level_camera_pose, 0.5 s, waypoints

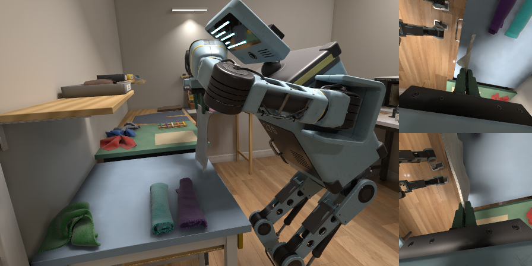R -15 144 1022, 1 100 -9, -98 -1 -19, 3. L 15 138 866, -5 98 20, -98 -1 -19, 4. Base. Camera 1162, -1 25 97, 100 5 0
R496536506501600491402499481003 L504534466495598520402499481004 B500500500

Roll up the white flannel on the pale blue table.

R511540508500600497402499481000 L519538470496597524402500481000
